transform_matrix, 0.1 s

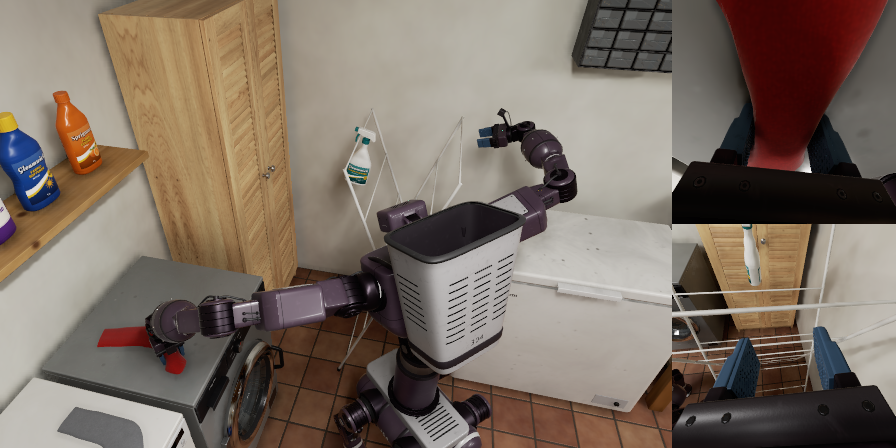R 491 -646 456, 76 56 -33, 63 -74 23, 57. L 463 747 12, 0 0 -100, 9 -100 0, 54. Camera -647 747 1299, 68 -41 -61, -52 -86 -1
right matrix: 0.116 0.635 0.764 0.491 0.382 -0.739 0.556 -0.646 0.917 0.227 -0.328 0.456; gripper: 0.057
left matrix: 0.995 0.095 0.003 0.463 0.095 -0.995 0.001 0.747 0.003 -0.001 -1.000 0.012; gripper: 0.054

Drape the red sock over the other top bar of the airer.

left matrix: 0.995 0.095 0.003 0.463 0.095 -0.995 0.002 0.747 0.003 -0.002 -1.000 0.012; gripper: 0.044
